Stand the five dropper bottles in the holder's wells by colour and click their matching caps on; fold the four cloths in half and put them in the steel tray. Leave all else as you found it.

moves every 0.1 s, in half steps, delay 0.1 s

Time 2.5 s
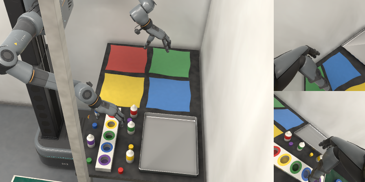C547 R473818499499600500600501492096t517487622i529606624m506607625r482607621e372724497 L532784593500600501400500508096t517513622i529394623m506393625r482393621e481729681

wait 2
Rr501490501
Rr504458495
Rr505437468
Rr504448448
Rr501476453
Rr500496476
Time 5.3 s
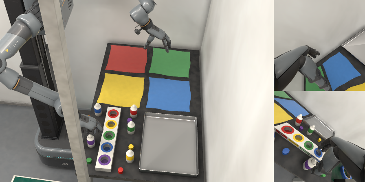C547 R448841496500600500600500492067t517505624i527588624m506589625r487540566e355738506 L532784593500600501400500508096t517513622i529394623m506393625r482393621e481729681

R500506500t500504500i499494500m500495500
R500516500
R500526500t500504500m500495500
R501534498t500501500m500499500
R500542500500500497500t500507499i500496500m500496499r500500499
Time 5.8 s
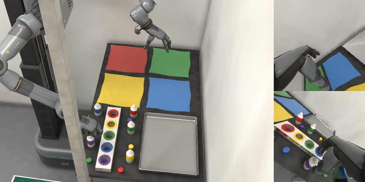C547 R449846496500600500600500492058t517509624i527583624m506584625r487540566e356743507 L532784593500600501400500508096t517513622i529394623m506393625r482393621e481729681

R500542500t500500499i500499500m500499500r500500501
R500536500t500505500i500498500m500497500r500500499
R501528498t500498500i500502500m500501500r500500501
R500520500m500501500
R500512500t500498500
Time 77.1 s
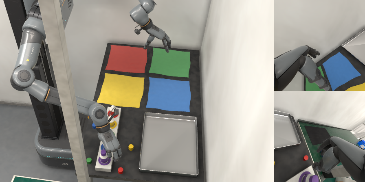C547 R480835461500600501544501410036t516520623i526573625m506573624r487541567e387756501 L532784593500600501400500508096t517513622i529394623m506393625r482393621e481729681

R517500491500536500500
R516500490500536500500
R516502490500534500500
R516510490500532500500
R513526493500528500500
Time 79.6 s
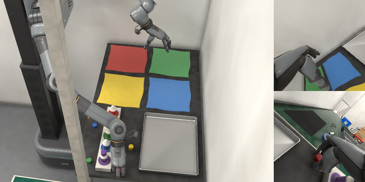C547 R487866459500600500500500400036t516521623i526573625m506573624r487541567e414775518 L532784593500600501400500508096t517513622i529394623m506393625r482393621e481729681

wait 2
Rt500505500i500495500m500496500
hold
Ri500495500m500496500
Rt500504500i500495500m500496500
Rt500504500i500495500m500496500
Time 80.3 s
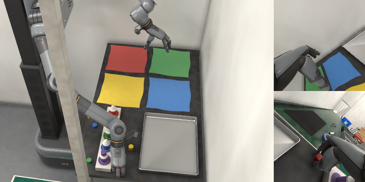C547 R488866459500600500500500400027t516525623i525568625m506569624r487541567e415775518 L532784593500600501400500508096t517513622i529394623m506393625r482393621e481729681

Ri499495500m500496500
Rt500504500i499495500m500496500
Rt500499500i500499500m500496500
Rt501505499i500497499m500499500
Rt502515496i499492498m500495498r500500498
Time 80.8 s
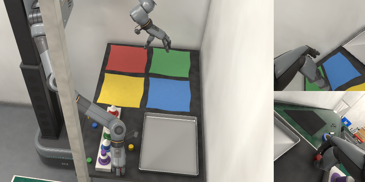C547 R488866458500600500500500400020t516527624i525564625m506564625r487541567e415775518 L532784593500600501400500508096t517513622i529394623m506393625r482393621e481729681

Rt503525492i499488496m500491496r500500497
hold
Rt502523492i499486495m500489495r500500497
Rr500500497
hold
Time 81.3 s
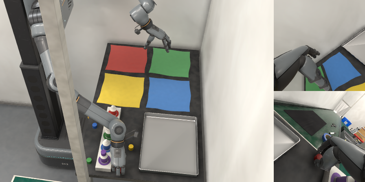C547 R488866459500600500500500400016t517530623i525562625m506564624r487541563e415775518 L532784593500600501400500508096t517513622i529394623m506393625r482393621e481729681

Rr500500497
Rt502519493i499488496m500491496
R500494500t502518495i499489497m500491497r500501497e495494491
R500484500r500501497
R497472500
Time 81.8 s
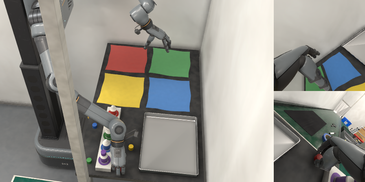C547 R488865458500600500500500400016t517530623i525562625m506564624r487541559e414775517 L532784593500600501400500508096t517513622i529394623m506393625r482393621e481729681

R497458500
R500440500t502518494r500501499
R500426500
R500418500t502521493i499488496m500490496
R500412500t502524491i499487495m500489495e472464468
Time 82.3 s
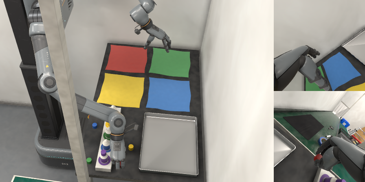C547 R487847459500600500500500400016t517530623i525562625m506563624r486543556e405769509 L532784593500600501400500508096t517513622i529394623m506393625r482393621e481729681

R498418516502498501500t503526490i499486494m500488494
R492434542502496501500
R487460564500496500500i499486495
R485484583500496500500
R483498592502494501500
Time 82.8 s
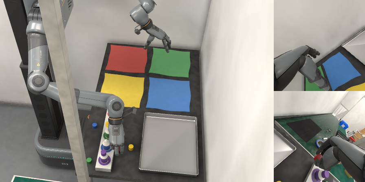C547 R485832472500600500504500400016t516531623i525562625m506564624r486543556e396764505 L532784593500600501400500508096t517513622i529394623m506393625r482393621e481729681

R485502593502494501500e478508505
R485502593500494500500e482508506
R483502592e487512510
R482502593502496501500
R485500593502494501500
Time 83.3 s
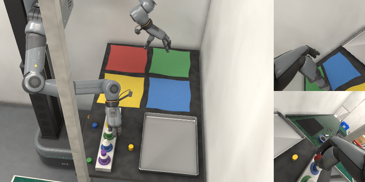C547 R481832497500600500509500400016t516531623i525562625m506564624r486543556e390768508 L532784593500600501400500508096t517513622i529394623m506393625r482393621e481729681

R486500591502494501500
R483500592500494500500
R483502592500494500500t502522492i499487495m500488495e502520517
R485502590502494501500t503523491i499486495e506520518
R486500588502494501500t502522492e508522522
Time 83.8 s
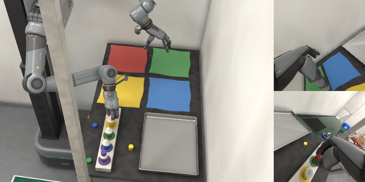C547 R477832523500600500514500401016t516531623i525562624m506564624r486543556e390774513 L532784593500600501400500508096t517513622i529394623m506393625r482393621e481729681

R487500584t502517495i499490497m500491497e510524523
R487500574500496500500
R487502564500494500500
R491510547m500491496
R496522527
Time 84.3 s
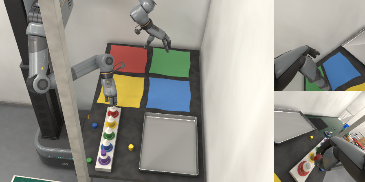C547 R474833541500600500518500402016t516530623i525562625m506564624r486543556e392779518 L532784593500600501400500508096t517513622i529394623m506393625r482393621e481729681

R498528512
R500524503
R500514500
hold
hold
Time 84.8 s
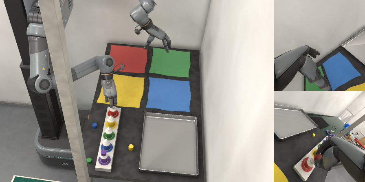C547 R474838543500600500518500402016t516530623i525562625m506563624r486543556e393781521 L532784593500600501400500508096t517513622i529394623m506393625r482393621e481729681

hold
R500500500
R503504502
R505508504
R503510502
R500510500
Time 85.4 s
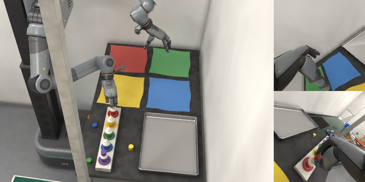C547 R474839544500600500518500402016t516530623i525562625m506563624r486543556e393781521 L532784593500600501400500508096t517513622i529394623m506393625r482393621e481729681

R500510500
R500512500
R500512500
R499510502
R499506502
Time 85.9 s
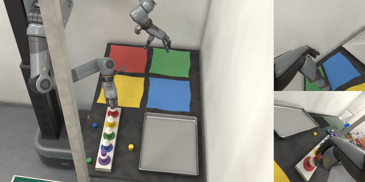C547 R474843544500600500518500402016t516530623i525562625m506563624r486543556e393782522 L532784593500600501400500508096t517513622i529394623m506393625r482393621e481729681

R500504500e502496494
R500506500
R500506500
R500504500
R500504500
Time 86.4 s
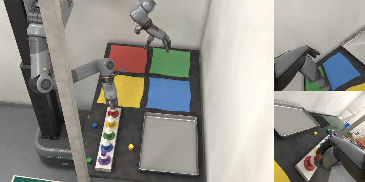C547 R474844544500600500518500402016t516530623i525562625m506563624r486543556e394782522 L532784593500600501400500508096t517513622i529394623m506393625r482393621e481729681

R500506500t502520494i499490497
Rt503523492i499488496m500490496
R500500500t503525491i499487496m500488496
Rt503526490i499486495m500488495
hold
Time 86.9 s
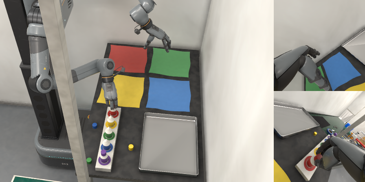C547 R474844544500600500518500402016t516530623i525562625m506563624r486543556e394782522 L532784593500600501400500508096t517513622i529394623m506393625r482393621e481729681

hold
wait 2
Rt503522492i499488496m500489495
R498506499t502517494i499490497m500491496
R498512499t502520493i499489496m500490495
R500516500t503523492i499488496m500489496
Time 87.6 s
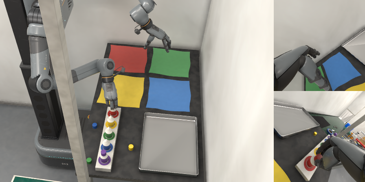C547 R474844544500600500518500402016t516530623i525562625m506563624r486543556e394782522 L532784593500600501400500508096t517513622i529394623m506393625r482393621e481729681

R500516500t503526490i499487495m500488495
R498518499i499487496
hold
R498518499
R497520500
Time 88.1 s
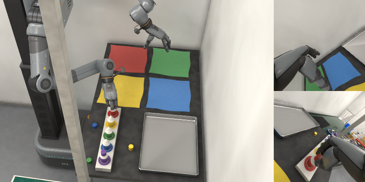C547 R474844544501600500518499402015t516530623i525562625m506563623r486543556e394782522 L531784593500600501400500508096t517513622i529394623m506393625r482393621e481729681

hold
hold
hold
R501506498502500501500
R498508499
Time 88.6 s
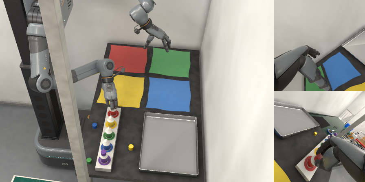C547 R474845544501600499518499402016t516530623i525561625m506564624r486543556e394782522 L531784593500600501400500508096t517513622i529394623m506393625r482393621e481729681

R498506499502500501500
R497500500
R498496499
R498494499
R500492500
